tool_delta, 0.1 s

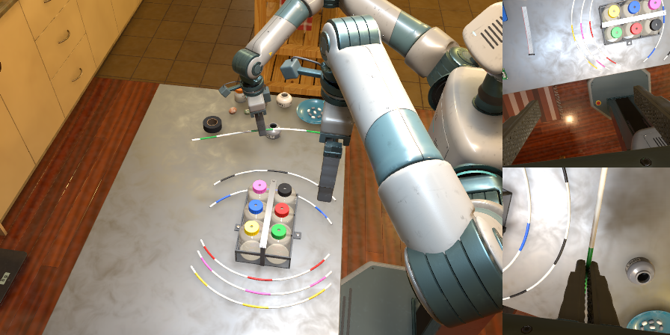R 33 1024 1092, 17 99 1, -12 1 99, 4. L 139 629 576, 0 100 0, 20 0 98, 128. Camera 1167, 0 74 67, 100 0 0

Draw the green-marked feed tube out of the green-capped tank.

R507518560499500500496 L500500500500500500500
